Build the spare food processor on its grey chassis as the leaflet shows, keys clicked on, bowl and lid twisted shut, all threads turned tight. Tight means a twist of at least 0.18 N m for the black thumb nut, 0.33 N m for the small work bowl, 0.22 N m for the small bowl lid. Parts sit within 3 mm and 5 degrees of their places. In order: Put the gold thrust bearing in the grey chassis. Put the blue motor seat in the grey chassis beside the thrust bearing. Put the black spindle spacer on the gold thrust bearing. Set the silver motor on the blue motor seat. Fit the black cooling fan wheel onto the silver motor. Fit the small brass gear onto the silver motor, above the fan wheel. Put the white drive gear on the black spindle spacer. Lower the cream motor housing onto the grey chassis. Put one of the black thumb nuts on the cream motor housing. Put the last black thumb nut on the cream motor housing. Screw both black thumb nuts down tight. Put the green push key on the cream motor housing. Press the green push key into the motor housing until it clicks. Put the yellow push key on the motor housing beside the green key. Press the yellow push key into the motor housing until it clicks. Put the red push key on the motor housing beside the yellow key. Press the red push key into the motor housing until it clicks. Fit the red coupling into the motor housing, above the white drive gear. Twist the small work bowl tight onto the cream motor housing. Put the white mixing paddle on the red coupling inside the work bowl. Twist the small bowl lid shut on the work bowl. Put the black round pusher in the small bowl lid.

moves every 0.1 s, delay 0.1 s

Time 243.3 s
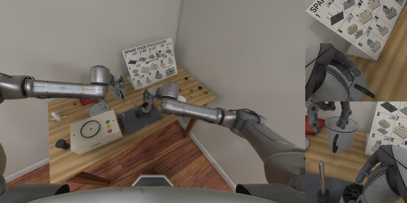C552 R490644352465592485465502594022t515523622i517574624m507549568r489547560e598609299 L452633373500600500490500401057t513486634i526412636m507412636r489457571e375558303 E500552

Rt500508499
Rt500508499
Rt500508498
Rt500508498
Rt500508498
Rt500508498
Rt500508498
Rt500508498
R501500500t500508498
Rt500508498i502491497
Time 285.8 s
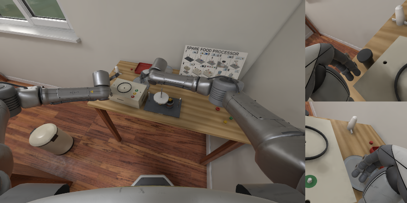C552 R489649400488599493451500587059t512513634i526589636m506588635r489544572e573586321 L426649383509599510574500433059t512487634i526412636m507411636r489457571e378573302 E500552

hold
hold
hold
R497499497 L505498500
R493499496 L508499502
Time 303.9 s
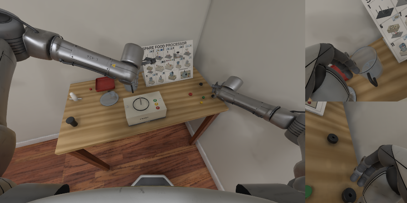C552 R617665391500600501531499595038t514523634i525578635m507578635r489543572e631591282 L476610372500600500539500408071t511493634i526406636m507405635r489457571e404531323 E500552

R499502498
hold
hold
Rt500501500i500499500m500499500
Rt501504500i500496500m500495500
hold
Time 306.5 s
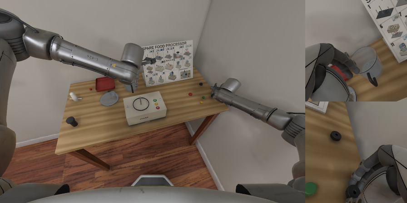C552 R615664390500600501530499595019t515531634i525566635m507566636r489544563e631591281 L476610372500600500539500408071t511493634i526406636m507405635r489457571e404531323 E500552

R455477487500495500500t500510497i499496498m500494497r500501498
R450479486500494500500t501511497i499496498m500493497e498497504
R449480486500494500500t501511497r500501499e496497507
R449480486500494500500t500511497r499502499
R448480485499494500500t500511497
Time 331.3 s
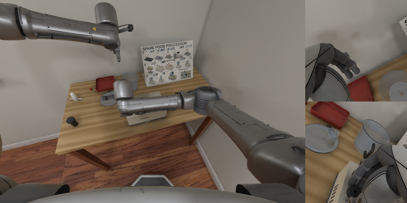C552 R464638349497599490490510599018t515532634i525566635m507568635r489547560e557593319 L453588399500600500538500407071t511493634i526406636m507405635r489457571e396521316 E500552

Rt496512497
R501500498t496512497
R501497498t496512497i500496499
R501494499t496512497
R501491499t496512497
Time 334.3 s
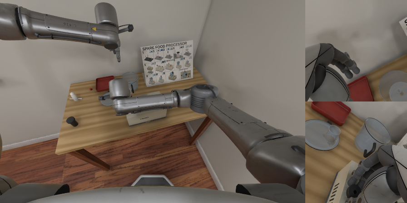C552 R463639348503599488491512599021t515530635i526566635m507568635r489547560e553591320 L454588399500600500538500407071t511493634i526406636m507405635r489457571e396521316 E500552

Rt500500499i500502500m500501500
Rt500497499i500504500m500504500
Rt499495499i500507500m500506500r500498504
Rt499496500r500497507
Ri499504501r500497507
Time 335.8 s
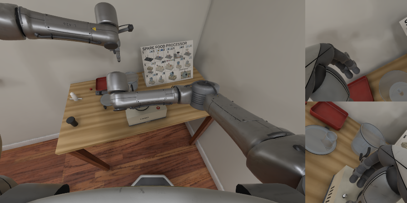C552 R463630348503599488491512599033t515526634i525575636m507575636r489544571e553587321 L453588399500600500538500407071t511493634i526406636m507405635r489457571e396521316 E500552

hold
Lt500501500i499498500m500503499
Lt499506501i497493501m499522492
Lt498512500i494488500m499540473
Lt498515499i494486499m500540455
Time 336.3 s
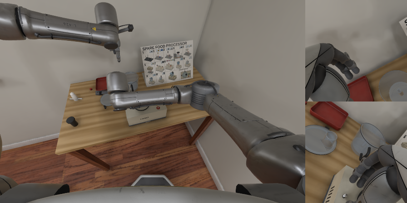C552 R463630348503599488491512599033t515526634i525575636m507575636r489544571e553587321 L454588399500600500538500407070t511497635i524400636m506420630r489457571e396521316 E500552

Lt498511498i497490498m498524458
Lm501508474
Li497498499
Lm501500496
hold
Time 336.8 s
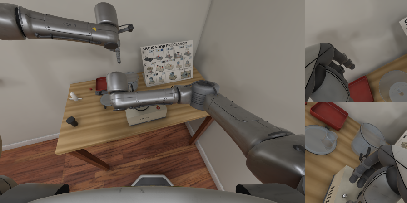C552 R463630348503599488491512599033t515526634i525575636m507575636r489544571e553587321 L454588399500600500538500407073t509510633i518388634m506453582r489457571e396521316 E500552

hold
hold
R504485499500499500500e505478510 L495510491503500498500t501493501i500509501
R509472499e511468514 L487522484505500495500t502490501i500512501
R521468498501497501500e523476510 L480533478507501492500t502488501i500513501
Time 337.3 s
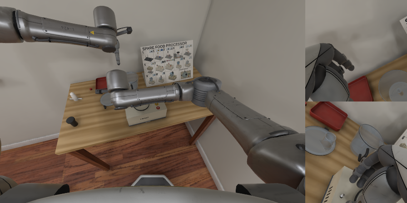C552 R465625348503599488490512599033t515526634i525575636m507575636r489544571e555580324 L451593396503600504538502408063t510504634i517396635m507453580r489457571e390524313 E500552

R534472498502496501500e537486505 L477539474508501491500t502489500i500510500
R545482499502495501500 L477542472509501491500t502489500i500510500
R551493499502494501500 L478541472509501490500t502489500i500511500
R552502499502493500500 L478542472509501490500t502489500i500511500
R551507498502494500500 L477542472509501490500t502489500i500511500
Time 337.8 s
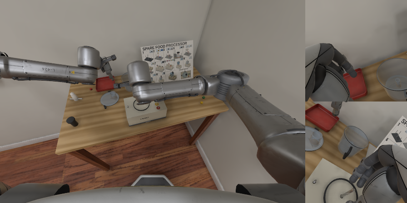C552 R487618348502600493480507598033t515526634i525575636m507575636r489544571e580578323 L439614383520596520537511408037t513487634i517413635m507453580r489457571e370541298 E500552

R550509498502494501500 L476543472509501490500t502491500i500505500
R549509498502494501500 L475543473509501490500t501493500i500504500e477534465
R549510499502494500500 L476543473509501490500t499501500i500503500e481532466
R549512499502494500500 L477543472509501490500t500491498i501516497m500500498r500500498e483537463
R547515499502494501500 L477543473509501490500t500501500i500501500m500500499r501500500
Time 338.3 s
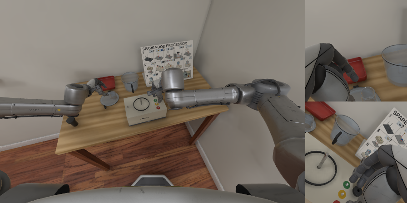C552 R513623348501600498468502595033t515526634i525575636m507575636r489544571e609579311 L427637370537587534539519410023t514477634i517424635m507453580r489457571e357559279 E500552

R543518499502495501500 L477542474509501490500t500499500i499500500m500500501r500500501e489546456
R532521498501496501500 L480536477507501492500i499494501m500500501r500500501e494549455
R521521499 L484528481505501494500e498544459
R511513499500499500500 L490516490503500496500
L496506497
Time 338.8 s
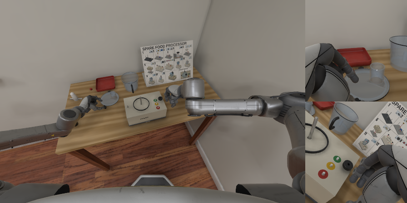C552 R528633348500600500462500593033t515526634i525575636m507575636r489544571e624581299 L418653360548577542540524411022t514476634i516423635m507453580r489457571e354579260 E500552

R501501500
R501500500
hold
hold
L501498498
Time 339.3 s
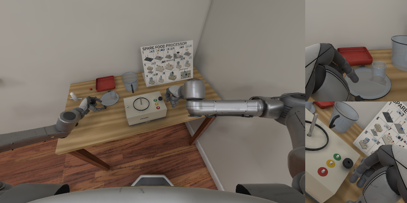C552 R528633348500600500462500593033t515526634i525575636m507575636r489544571e624581298 L417653360548577542540524412022t514476634i516423635m507453580r489457571e354580259 E500552

hold
hold
hold
L501507505501497501500e506515502
L501515511501494501500e511528502
L501518511500494500500e513531500
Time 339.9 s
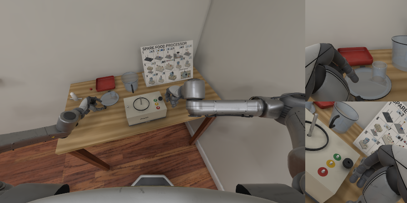C552 R528633348500600500462500593033t515526634i525575636m507575636r489544571e624581299 L418655362546577544543524413022t514476634i516423635m507453580r489457571e356585259 E500552

L501517508500495500500e513529498
L501514503e510523496
L501511500e508518495
L500509499e507515495
L500509498e507514496
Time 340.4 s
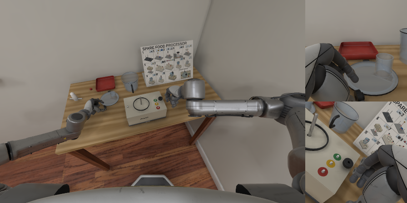C552 R528633348500600500462500593033t515526634i525575636m507575636r489544571e624581299 L417664365544577546547524415022t514476634i516423635m507453580r489457571e360596256 E500552

L501506499e505510498
hold
Lt500500501
hold
L500500500500499500500
L501500500500495500500t501497500i500503500e505509499
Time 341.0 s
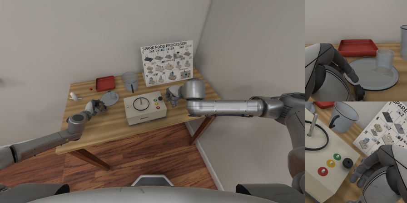C552 R528633348500600500462500593033t515526634i525575636m507575636r489544571e623581299 L417665365544577547548524415021t514476634i516423635m507453580r489457571e361598256 E500552

L502500499500491500500t501495500e508515496
Lt501495500i500503500
L501499499501497501500t501496500i500503500
L501498499t501496500i500503500
Lt501496500i500503500
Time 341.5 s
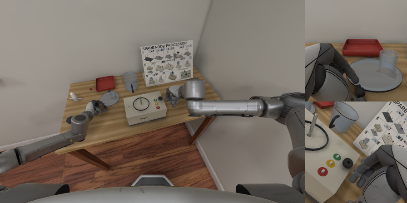C552 R528633348500600500462500593033t515526634i525575636m507575636r489544571e623581299 L417665365539577550555524420014t515470634i517426635m507453580r489457571e363602254 E500552

Li500503500
Lt501497500i500503500
Lt501496500i500504500
Lt500500499i499500500
Lt500496499i500504499m500500499r500500498
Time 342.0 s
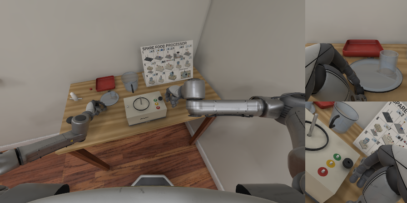C552 R528633348500600500462500593033t515526634i525575636m507575636r489544571e624581299 L417665365539577551555524420009t516466634i517429636m507453580r489457571e363602254 E500552

Lt500494498i500506498m500500496r500500497
Lt500494498i501507498r500500497
Lt500494499m500500497r500500497
Lt500493499m500500497r500500497
L501498499t500493499m500500497r500500497
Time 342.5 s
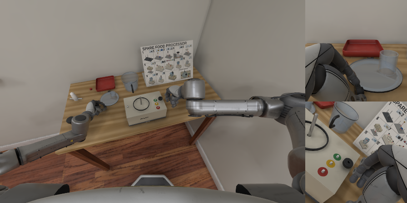C552 R528633348500600500462500593033t515526634i525575636m507575636r489544571e624581299 L417665365539577551555524420008t516466634i517430635m507453575r489457567e363602254 E500552

L501497499t500493498i501506499m500500497r500500497
L500495499t500492498i501507499m500500497r500499497
L500493498t500492498m500500497r500499497
L500490497t500492498i501509498m500500497
L501486495498502503500t500492498m500499497r500499498
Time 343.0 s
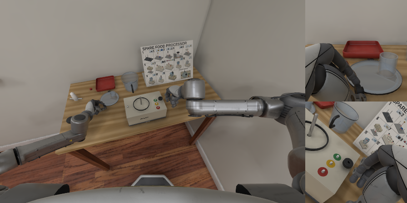C552 R528633348500600500462500593033t515526634i525575636m507575636r489544571e624581299 L417663365539577551555524420007t516465634i517430635m507453570r489456562e362600254 E500552

L501483492495505509500t500491498i501510498
L502484491493508513500t500490497i501510497m500499498r500499499
L502491491492508514500t500490497r500498499
L502496493493508514500t500490497
L503498494493508515500t500490497e497479519
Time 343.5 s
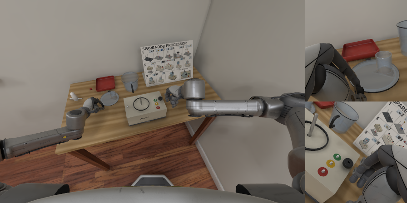C552 R528633348500600500462500593033t515526634i525575636m507575636r489544571e624581299 L417658360527589537539525412007t516465634i517431635m507452567r489453560e357587260 E500552

L502498493493508515500t500490497
L503498493494508515500t500490497
L503498492494508515500t500490497
L503498493495508515500t500490497
L503499493495508516500t500490497
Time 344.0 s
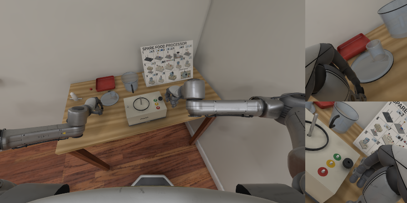C552 R528633348500600500462500593033t515526634i525575636m507575636r489544571e624581299 L417658357504597525518524405007t516465634i516431635m507452567r489453560e357580268 E500552

L503499492495508516500t500490497
L504499492496508515500t500490497e504493515
L504499492497508515500t500490497
L504499492498508516500t500490497
L503500492498508516500t500490497
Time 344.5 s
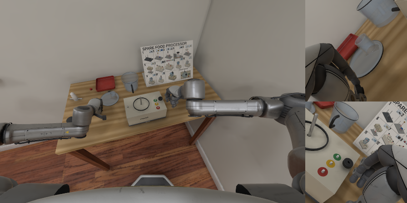C552 R528633348500600500462500593033t515526634i525575636m507575636r489544571e623581298 L418658352479596520497520402007t516465634i516431635m507452567r489453560e359578274 E500552

L503501492498508516500t500490497
L503501491499508516500t500490497
L503500491499508516500t499490497
L502500491500507516500t499490497e508504512
L502502492500507517500t499490497
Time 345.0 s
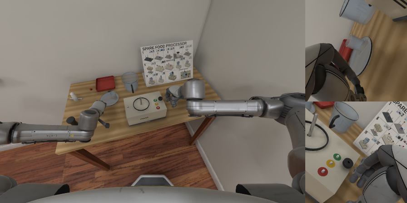C552 R528633348500600500462500593033t515526634i525575636m507575636r489544571e623581298 L418658348455586524477515404007t516465634i516431635m507452567r489453560e362580279 E500552

L503502493501508516500t499490497
L503502495501508516500t499490497
L502502496502508516500t499490497
L502501497502508516500t499490497
L502502497502508516500t499490497e510507510
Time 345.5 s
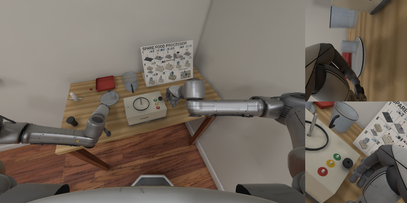C552 R528633348500600500462500593033t515526634i525575636m507575636r489544571e623581298 L418659347436568535459508409007t516465634i516431635m507452567r489453560e366584283 E500552

L501508498502506512500t499490497
L501517499501503506500t499490497
L501517499t499490497
Lt499490497
L500501499t499490497
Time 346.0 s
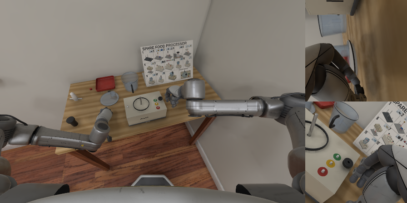C552 R528633348500600500462500593033t515526634i525575636m507575636r489544571e623581298 L418665346430560540454505412007t516465634i516431635m507452567r489453560e369589284 E500552

L500499499t499490497
Lt499490497
L500500499t499490497
L500503499t499490497
L500504499t499490497
L500504499t499490497
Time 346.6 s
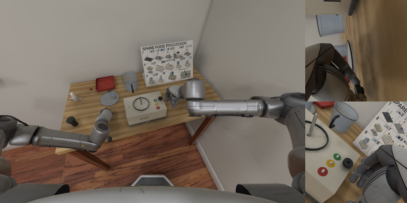C552 R528633348500600500462500593033t515526634i525575636m507575636r489544571e623581298 L418666347430560540454505412007t516465634i516431635m507452567r489453560e370589284 E500552

L501503499t499490497
Lt499490497
L501500499t499490497
L500500499t498490497
Lt498490497
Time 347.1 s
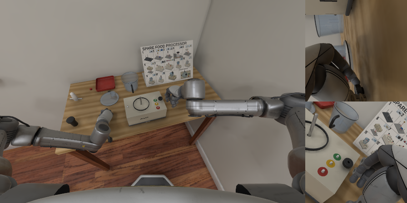C552 R528633348500600500462500593033t515526634i525575636m507575636r489544571e623581298 L418667347430560540454505412007t516465634i516431635m507452567r489453560e370590284 E500552

Lt498490497
Lt498490497
Lt498490497
L501499499501500500500t498490497
Lt498490497e502499504
Lt498490497
Lt498490497
Lt498490497
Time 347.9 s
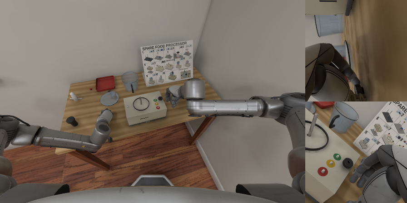C552 R528633348500600500462500593033t515526634i525575636m507575636r489544571e623581299 L418667346431560540454505412008t516465634i516431635m507452567r489453560e370590285 E500552

Lt498490497
Lt498493498i501507498
Lt499498499i500503499
Lt500501500i500499500
hold
Li500499500
Lt500501500i500499500
Lt499503500i500497500
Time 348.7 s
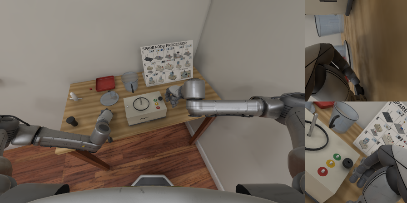C552 R528633348500600500462500593033t515526634i525575636m507575636r489544571e623581298 L418667347431560540454505412010t516467634i516429635m507452567r489453560e370590285 E500552

Lt499508500i500494500m500501504r500501503
Lt498509500i500492500m500501506r500503507
Li500495500m500500506r500503507
Li500499500m500500507r500502507
Lm500500506
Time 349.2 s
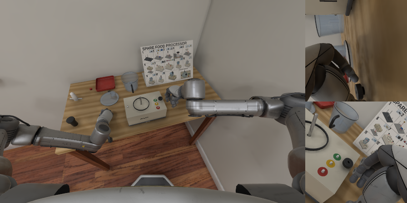C552 R528633348500600500462500593033t515526634i525575636m507575636r489544571e623581298 L418667347431560540454505412023t514476634i516421635m507452574r489456567e370590285 E500552

Lt500501500m500501505r500500503
Lm500500502
Lm500500501
hold
L500497499
L500492499
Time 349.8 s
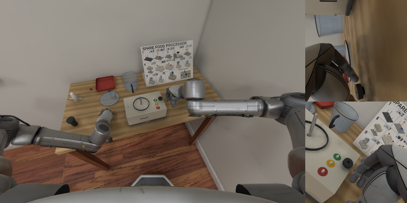C552 R528633348500600500462500593033t515526634i525575636m507575636r489544571e623581298 L418667346431560540454505412023t514477634i516422635m507453579r489456571e370589285 E500552

L500486499
L500482499
L500481499
L501482499
L500484499
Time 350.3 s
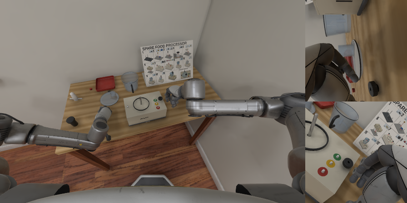C552 R528633348500600500462500593033t515526634i525575636m507575636r489544571e623581299 L418659347431560540453505412023t514477634i516422635m507453580r489456571e368585284 E500552

L500490499
hold
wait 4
L500499500
hold
hold
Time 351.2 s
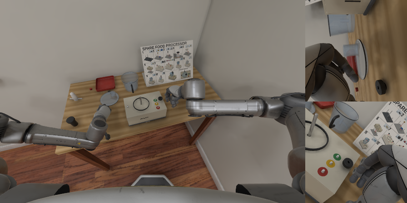C552 R528633348500600500462500593033t515526634i525575636m507575636r489544571e623581299 L418656347431560540454505412023t514477634i516422635m507453580r489456571e367584284 E500552

hold
Lt500501500i500498500m500500501
Lt499508501i501490502m499500510
Lt497519501i502480502m498485537
Lt496525500i505472499m499462550
Lt496524498m500440541
Lt498516497i507487498m502451518
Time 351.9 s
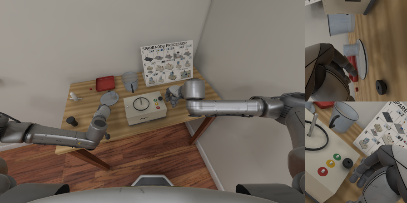C552 R528633348500600500462500593033t515526634i525575636m507575636r489544571e623581298 L418656347431560540454505412070t510499635i520396636m505429626r489456571e367584284 E500552

Lm501471503
Lm501489500
Lt500501500
L500499499499499498500t501493501i500504501m500506500e499495502
L498497498497499494500t502489501i500507500m500510499e495489499
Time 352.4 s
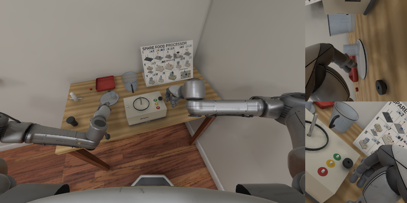C552 R528633348500600500462500593033t515526634i525575636m507575636r489544571e623581298 L418656347431560540454505411104t509510633i526388635m507388636r489456571e367583284 E500552

L496495498495499490500t502488501i500509500m500511500
L494494499494498486500t502489500i500509499m500509500
L493494499493498484500t502490500i500510500m500510500
L493494498493498484500t502489500i500510500m500511500
L493494498493498484500t502489500i500511500m500511500
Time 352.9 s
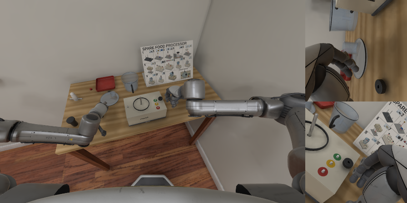C552 R528633348500600500462500593033t515526634i525575636m507575636r489544571e623581298 L416655346445578530458506409071t512492634i525404635m507405635r489456571e360573279 E500552

L493494498493498484500t502489500i500511500m500511500
L493494499493497484500t502490500i500511500m500511500
L492494499493497484500t500498500i500505500m500505500e490477488
L492494499493498484500t500498500i500505500m500504500e491476489
L492495499493498484500t500502500i500501500m500501500
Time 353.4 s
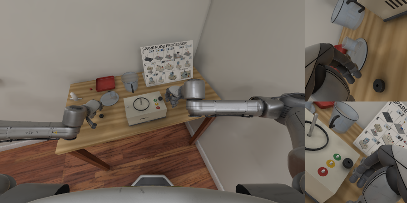C552 R528633348500600500462500593033t515526634i525575636m507575636r489544571e624581299 L413653345470594516464504407044t514479634i525418635m507420635r489456571e354561271 E500552

L493496498493498484500t500492499i500505500m500505499r500500499
L493496498493498484500t500499500i500501500m500501500r500500501
L493498499494498486500t500498500i500501500m500501500
L495502499496498489500m500499500r500500501
L497503499497499493500i500501500
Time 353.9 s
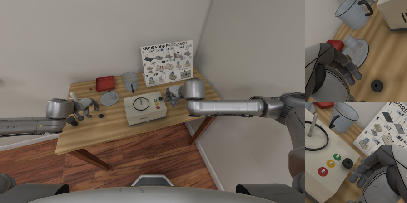C552 R528633348500600500462500593033t515526634i525575636m507575636r489544571e624581299 L410652345496600503468502405039t514477634i525421635m507422635r489456572e351555266 E500552

hold
hold
hold
hold
L509508503
L517518508
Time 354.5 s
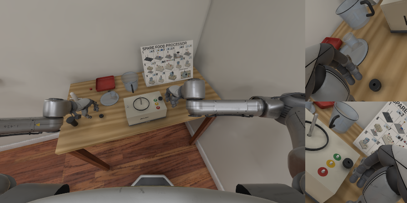C552 R528633348500600500462500593033t515526634i525575636m507575636r489544571e624581299 L410653345500600501469501405038t514477634i525422635m507422635r489456572e351556267 E500552

L517522509
L514522507
L508519503
L503515500
L500508499
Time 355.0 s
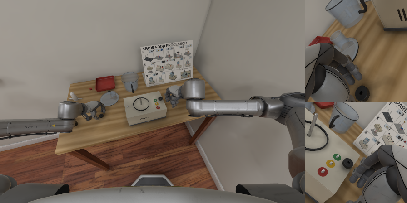C552 R528633348500600500462500593033t515526634i525575636m507575636r489544571e624581298 L416665348500600501468501405038t514477634i525422635m507422635r489456572e355568272 E500552

L501503498
hold
hold
Lt500499500i500502500m500501500
Lt501496500i500505500m500504500
hold
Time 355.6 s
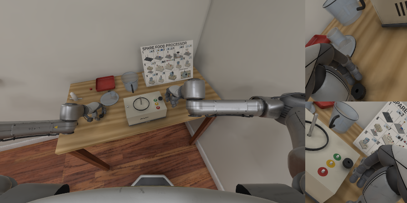C552 R528633348500600500462500593033t515526634i525575636m507575636r489544571e624581298 L416667348500600501469501405037t514476634i525423635m507423635r489456572e355569272 E500552

Lt501496500i500505500m500504500
Lt501497500i500505500m500504500
Lt500497500i500505500m500504500
Lt501497500i500505500m500504500
Lt501497500i500505500m500504500
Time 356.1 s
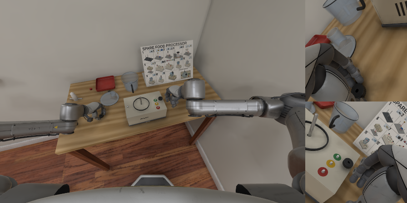C552 R528633348500600500462500593033t515526634i525575636m507575636r489544571e624581298 L416667348500600501469501405024t515471634i525431635m507429635r489456572e355569272 E500552

Lt501496500i500505500m500504500
Lt500501500i500501500m500504500
Lt500498499i500502499m500500499
Lt501493499i499503499m500502499r500500498
Lt501487497i499505498m500503498r500500497
